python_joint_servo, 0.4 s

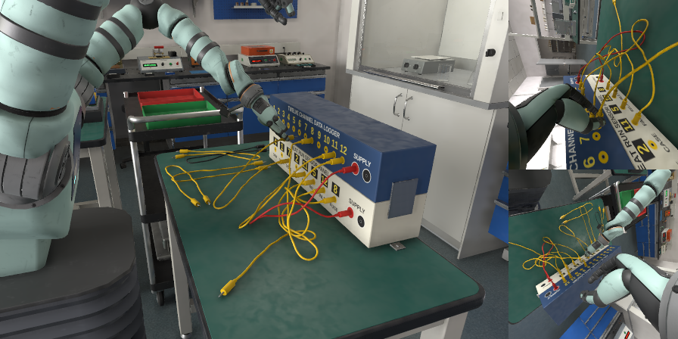R joints 169 50 -127 76 -56 88 91, 504 -99 452, 45 -38 -80, 0 90 -43, 9, tips 13 24 104, 13 54 105, 5 37 63. L joints 137 59 -135 106 55 4 13, 596 96 162, 64 -4 -77, 0 100 -5, 2, tips 15 -30 104, 13 -51 106, 6 -38 53. Torso joints 177. Base. Camera 218 -733 458, 31 87 -39, 94 -34 -1
right.servo_j([2.945, 0.865, -2.215, 1.319, -0.983, 1.543, 1.584])
right.gripper.move(0.009)
right.move_thumb(0.013, 0.024, 0.104)
right.move_index(0.013, 0.054, 0.105)
right.move_middle(0.005, 0.037, 0.063)
left.servo_j([2.398, 1.023, -2.349, 1.858, 0.954, 0.070, 0.229])
left.gripper.move(0.002)
left.move_thumb(0.015, -0.030, 0.104)
left.move_index(0.013, -0.051, 0.106)
left.move_middle(0.006, -0.038, 0.053)
torso.move(0.177)
base.move(0.000, 0.000, 0.000)

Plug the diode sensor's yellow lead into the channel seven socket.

right.servo_j([2.946, 0.866, -2.216, 1.321, -0.984, 1.542, 1.584])
right.move_index(0.012, 0.055, 0.105)
left.servo_j([2.370, 1.032, -2.321, 1.852, 0.951, 0.055, 0.220])
left.gripper.move(0.000)
left.move_thumb(0.016, -0.037, 0.102)
left.move_index(0.014, -0.043, 0.104)
